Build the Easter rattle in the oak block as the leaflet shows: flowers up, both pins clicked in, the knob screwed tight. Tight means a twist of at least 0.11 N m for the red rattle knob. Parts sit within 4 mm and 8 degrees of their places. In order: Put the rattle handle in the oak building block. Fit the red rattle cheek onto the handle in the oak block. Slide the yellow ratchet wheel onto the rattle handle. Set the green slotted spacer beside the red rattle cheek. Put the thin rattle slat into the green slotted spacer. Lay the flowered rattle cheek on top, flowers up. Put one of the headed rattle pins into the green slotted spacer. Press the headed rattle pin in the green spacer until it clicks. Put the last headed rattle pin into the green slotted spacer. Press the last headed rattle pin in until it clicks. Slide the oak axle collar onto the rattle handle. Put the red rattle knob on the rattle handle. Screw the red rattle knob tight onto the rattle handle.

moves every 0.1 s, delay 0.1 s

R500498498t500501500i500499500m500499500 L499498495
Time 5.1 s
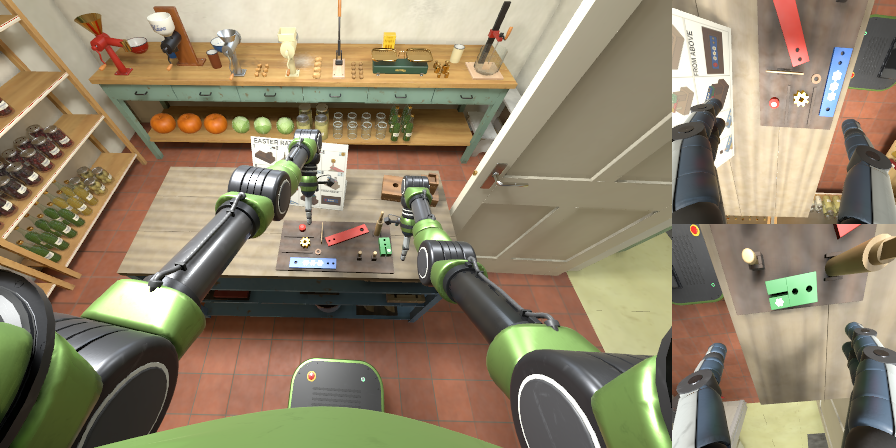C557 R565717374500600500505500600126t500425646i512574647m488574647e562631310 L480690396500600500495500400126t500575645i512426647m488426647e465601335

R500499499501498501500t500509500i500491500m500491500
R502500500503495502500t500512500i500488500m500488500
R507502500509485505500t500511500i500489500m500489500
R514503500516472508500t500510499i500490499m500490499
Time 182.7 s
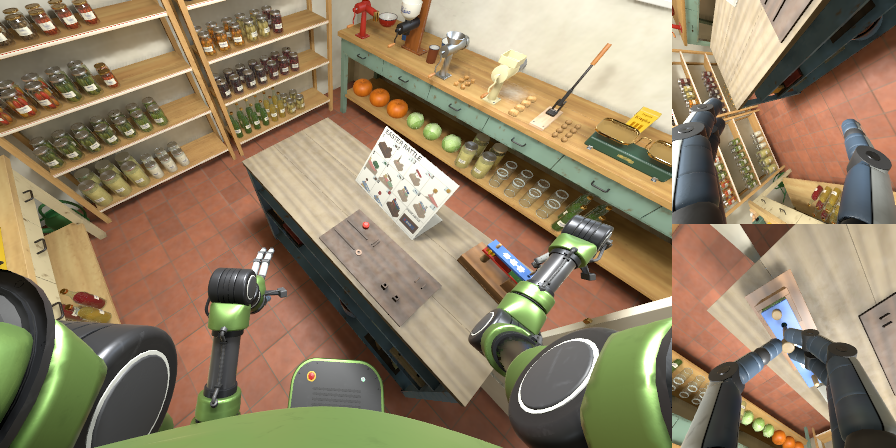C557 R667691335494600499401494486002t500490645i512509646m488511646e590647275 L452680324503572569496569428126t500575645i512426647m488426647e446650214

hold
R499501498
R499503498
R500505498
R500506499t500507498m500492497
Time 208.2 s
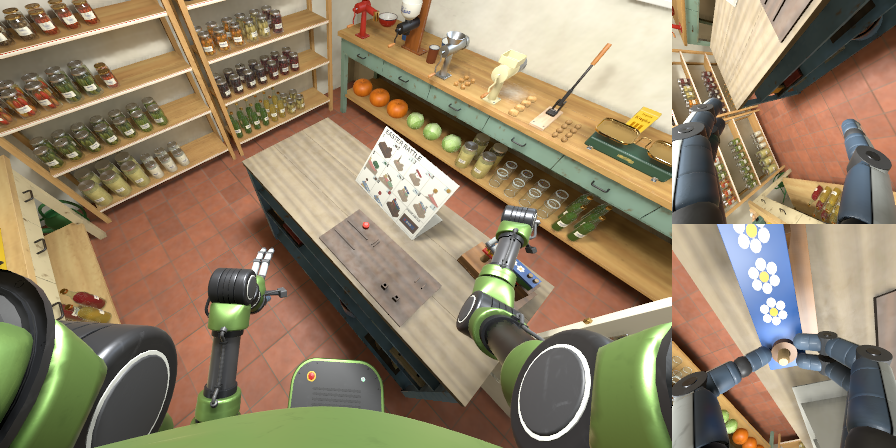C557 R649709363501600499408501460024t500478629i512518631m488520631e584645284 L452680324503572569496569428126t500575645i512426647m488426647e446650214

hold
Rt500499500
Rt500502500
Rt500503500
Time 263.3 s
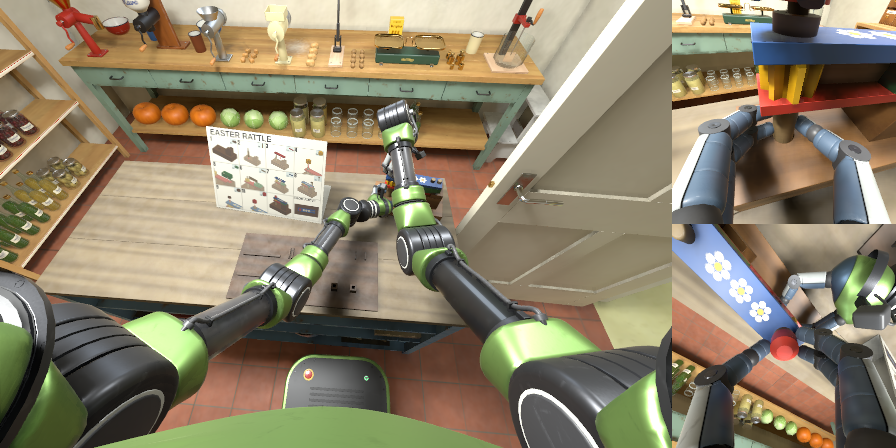C557 R553659411499600499433499426027t500477645i512522647m488522646e550625316 L552687409544534583588500453019t500519645i512482646m488483645e473641298

R500499500502452500500
hold
Rt500499500m500501500
hold
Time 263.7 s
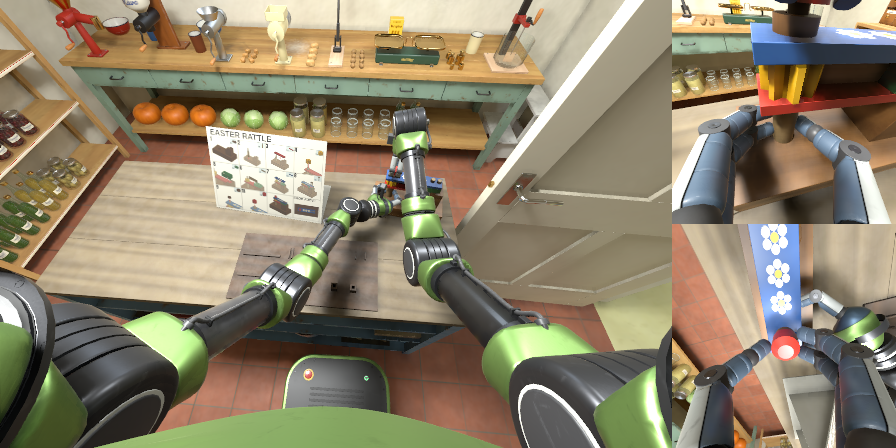C557 R553659411500600500477500403028t500477645i512522647m488522646e554630311 L552687409544534583588500453019t500519645i512482646m488483645e473641298

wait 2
R500499499500500500500
Rt500503500i500496500m500496500
Rt500504500i500495500m500495500
R499499499500501500500t500504500i500495500
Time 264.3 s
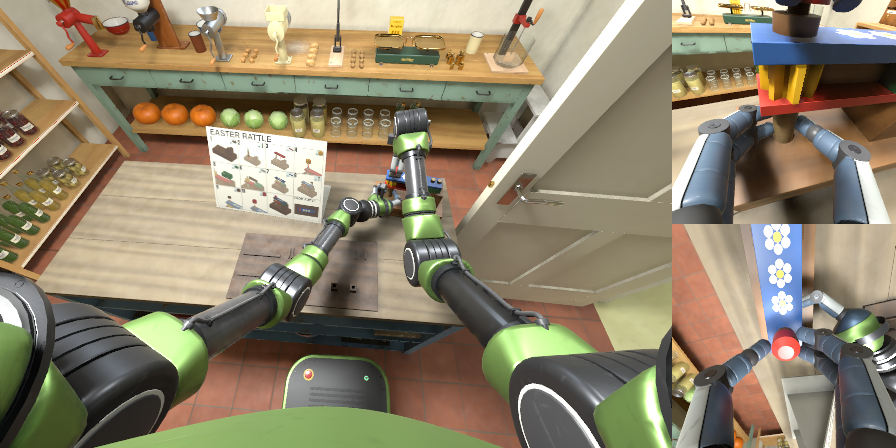C557 R553659411500600500478500402026t500478645i512521647m488521646e554630311 L552687409544534583588500453019t500519645i512482646m488483645e473641298

R499499498500504500500t500504500i500495500m500495500
R499499498500510500500t500502499i500498499m500499499
R500499498500528500500t500505498i500495498m500496498
R500499498500547500500t500509497i500493497m500494498
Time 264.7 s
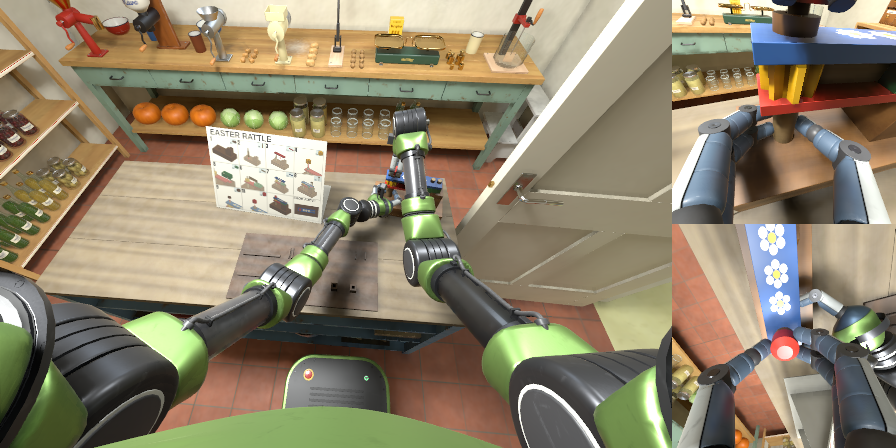C557 R553659411500600500472500404022t500479645i512519647m488519647e554630311 L552687409544534583588500453019t500519645i512482646m488483645e473641298

R500499499500561500500t500509497
R500498499500567499500i500493498m500493498
R500499499500568499500
R500498498500569499500
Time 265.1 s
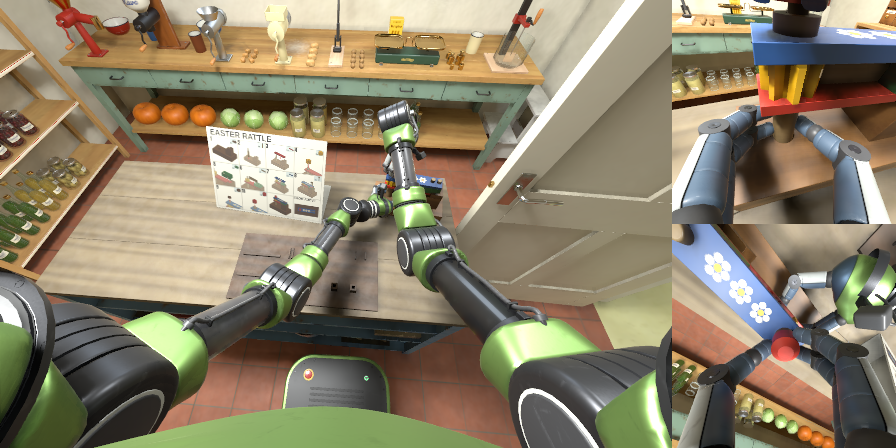C557 R553660411499600500419499441020t500481645i512518646m488518646e550625315 L552687409544534583588501453019t500519645i512482646m488483645e473641298

R500498498500569499500
R500498498499566499500
R501498497499547499500
R501498497499526499500
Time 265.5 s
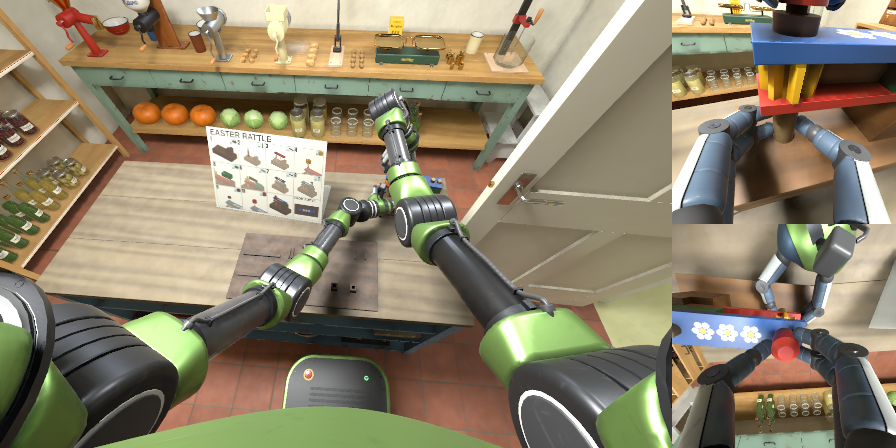C557 R553660411499600500401499513020t500481645i512518646m488518646e547611325 L552687409544534583588500453019t500519645i512482646m488483645e473641298

R500498497500510499500
hold
R500498498
hold
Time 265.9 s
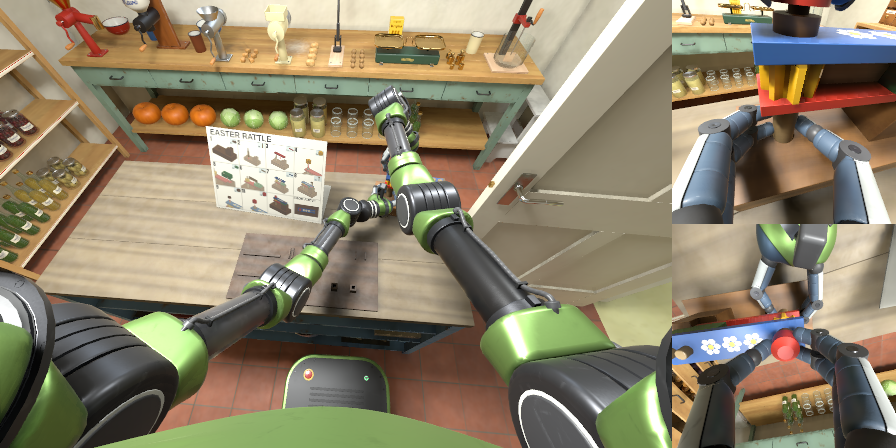C557 R553660410500600500404500528020t500481645i512518647m488518646e547604329 L552687409544534583588501453019t500519645i512482646m488483645e473641298

R500498498500498500500t500504499i500496499m500497499
R500498498500496500500t500499500i500499500m500499500
R500498499500483500500t500498500i500502500m500502500
R499499499500463500500t500497500i500503500m500503500
R499499499500445500500
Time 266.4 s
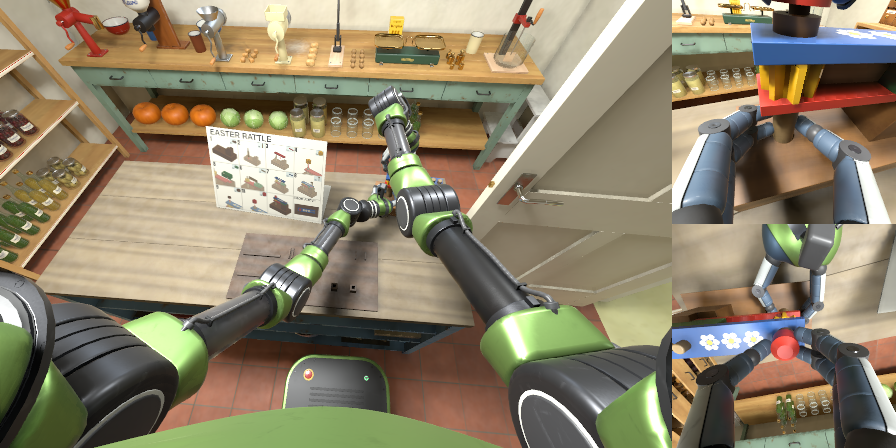C557 R553660410500600500402500518024t500479645i512520647m488519646e547606328 L552687409544534583588501453020t500519645i512482646m488483645e473641298

R499499499500435500500
R500499499501432500500
R500499499501431499500
R500499499501430499500i500501500m500501500
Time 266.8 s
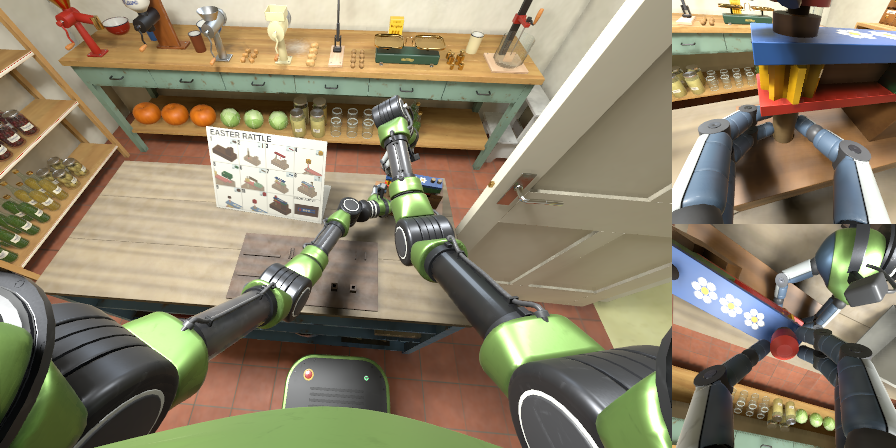C557 R553660411499600499414498449027t500477645i512521647m488521646e549620319 L552687409544534583588500453019t500519645i512482646m488483645e473641298

R500499499501430499500
R500498500502442500500m500501500
R500498500502463500500
hold
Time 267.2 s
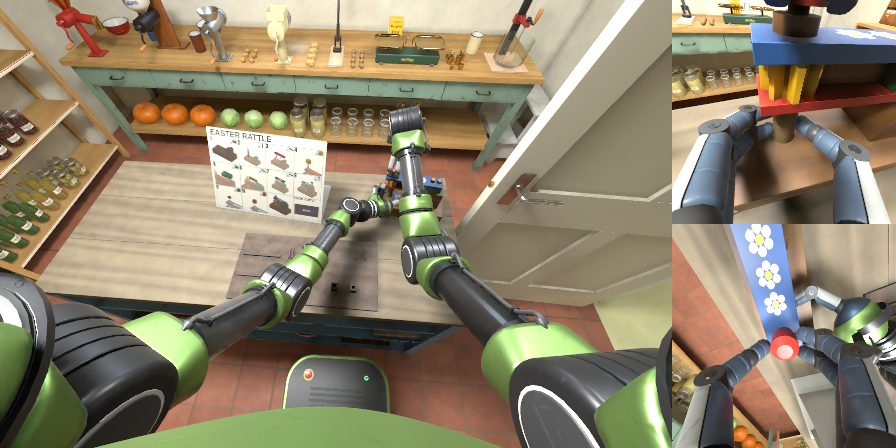C557 R553660411500600499470499405028t500477645i512522647m488522646e553629312 L552687409544534583588501453019t500519645i512482646m488483645e473641298

hold
hold
Rt500499500
Rt500503500i500495499m500496500
R499499498500501500500t500504500
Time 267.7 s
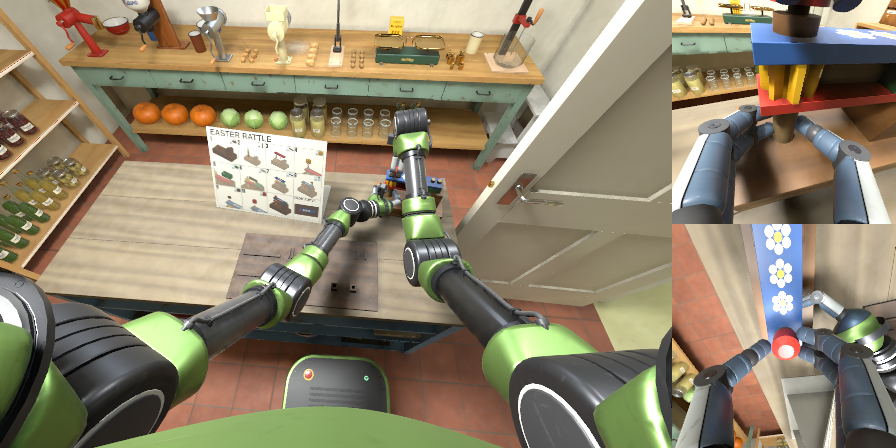C557 R553659411500600500479500402028t500477645i512522647m488522646e554630311 L552687409544534583588501453019t500519645i512482646m488483645e473641298

R499500498500502500500i500495500m500496500
R499499499500505500500t500499500i500501500m500495500
R500499499500510500500t500502500i500499500m500499500
R500499499500527500500t500506498i500496498m500497498
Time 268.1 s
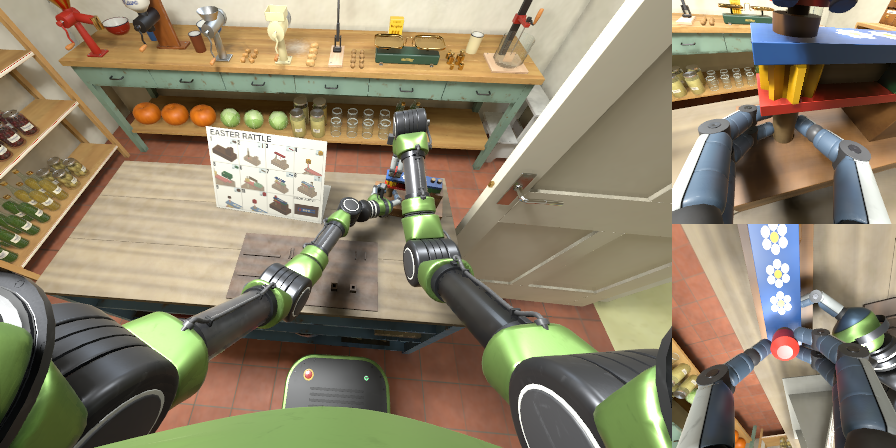C557 R553660411500600500475500403023t500478645i512520647m488518647e554630311 L552687409544534583588501453020t500519645i512482646m488483645e473641298

R500500498500546500500t500509497i500493498m500496498
R500499498500560500500t500506498i500495498
R500499498500567500500t500506498i500494498m500495499
R500499499500569499500t500507498i500493498
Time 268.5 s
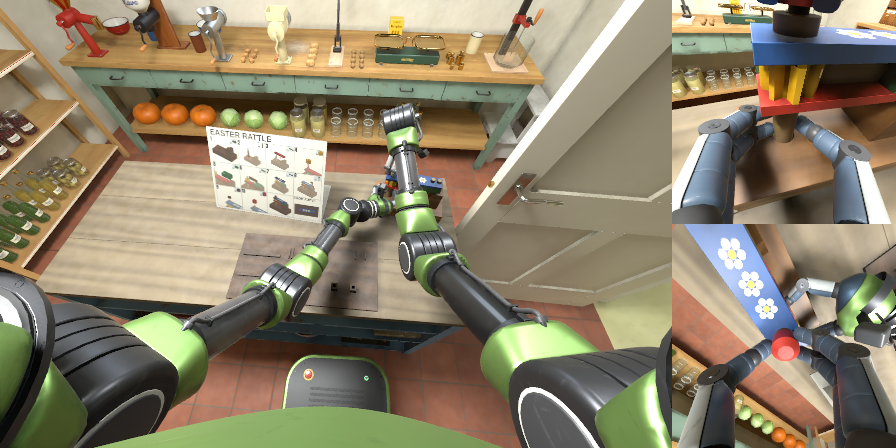C557 R553660411499600500432499427021t500481645i512519646m488518646e551627314 L552687409544534583588501453019t500519645i512482646m488483645e473641298

R500499499500569499500t500508498m500494498
R500499498499569499500i500492498
R500498497499566499500m500494498
R501498497499548498500
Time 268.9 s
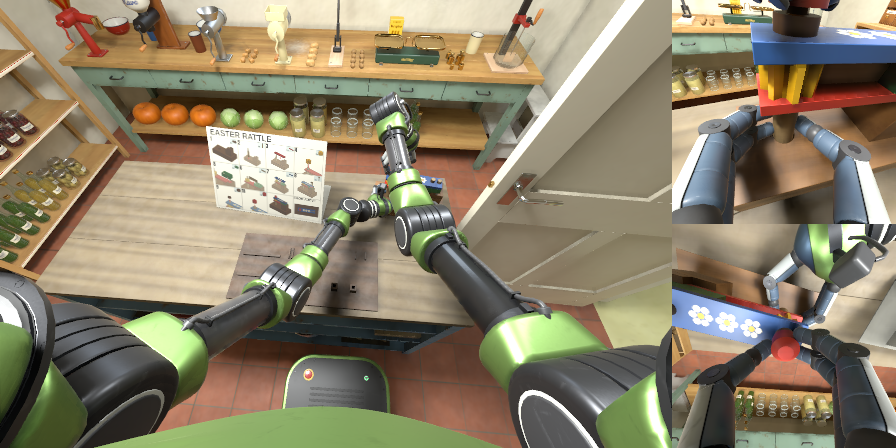C557 R553660411498600500400498495020t500481645i512518646m488518646e548615323 L552687409544534583588500453019t500519645i512482646m488483645e473641298

R501498497t500508497
R500498497500510499500t500507498i500494498m500495499
R500498497t500505498i500495498m500496499
hold
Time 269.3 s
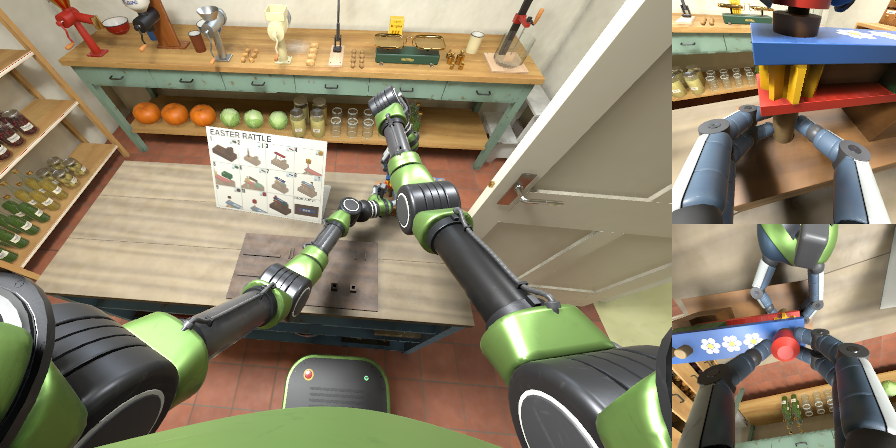C557 R553660410500600500404500527020t500481645i512518646m488518646e547604329 L552687409544534583588500453019t500519645i512482646m488483645e473641298

hold
R500498498500497500500t500503499i500497499m500498499
R500498498500491500500t500501500i500500501m500500501
R499499499500473500500t500499500i500502500m500502500
R499499499500454500500t500498500i500502500m500503500
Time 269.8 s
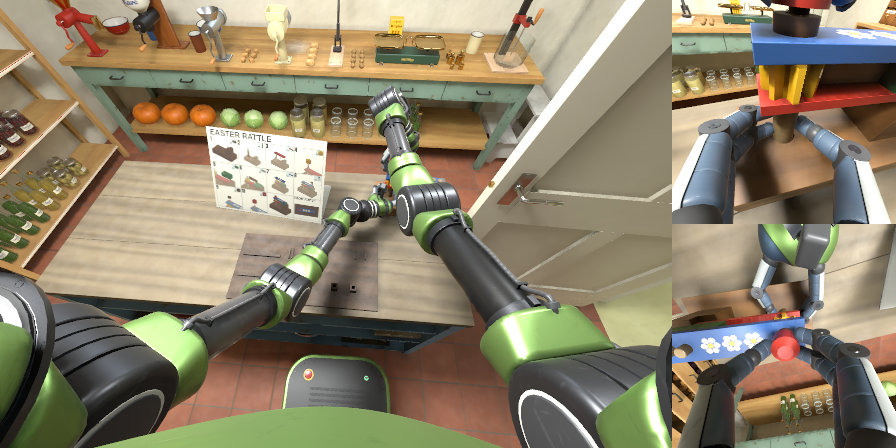C557 R553660410500600500403500525022t500480645i512519646m488518646e547605328 L552687409544534583588501453020t500519645i512482646m488483645e473641298

R499499499500439500500t500498500
R500499499500433500500
R500499499501431499500
R500499499501430499500
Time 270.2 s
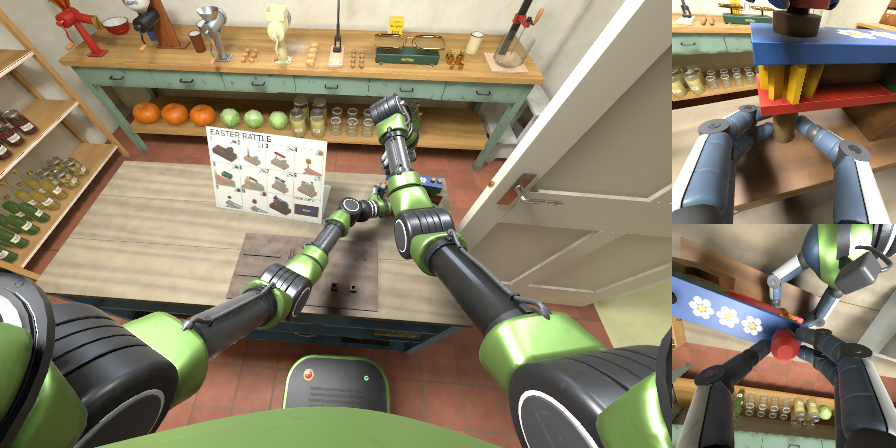C557 R553660411499600499406499467026t500478645i512521647m488521646e548619320 L552687409544534583588500453019t500519645i512482646m488483645e473641298

R499499499501430499500i500501500m500501500
R500498500502434500500
R500498500502453500500
R500499500502474500500t500499500
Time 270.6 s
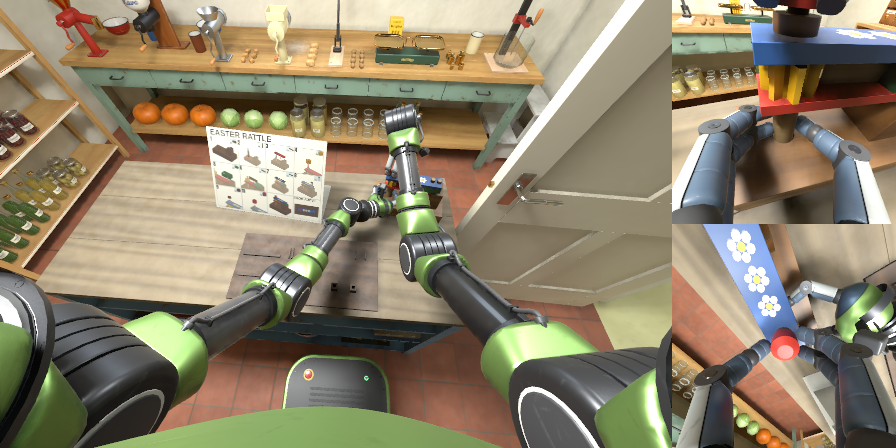C557 R553660411500600499457499410027t500477645i512522647m488522646e552628313 L552687409544534583588500453019t500519645i512482646m488483645e473641298

R500499499
hold
hold
hold
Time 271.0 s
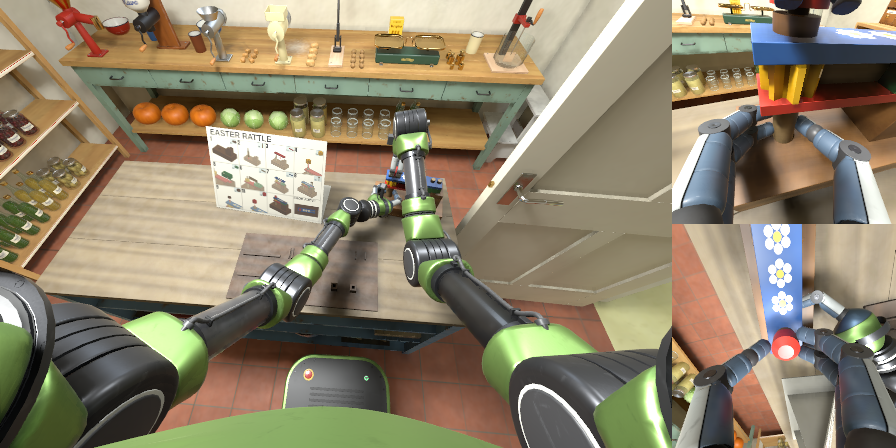C557 R553660411500600500478500402028t500477645i512522647m488522646e554630311 L552687409544534583588500453019t500519645i512482646m488483645e473641298

Rt500504500i500495500m500495500
R499499499500501500500
R499499499500504500500t500504500i500495500
R499499499500510500500t500499500i500499500m500499500
R500499498500528500500t500503499i500497499m500498499
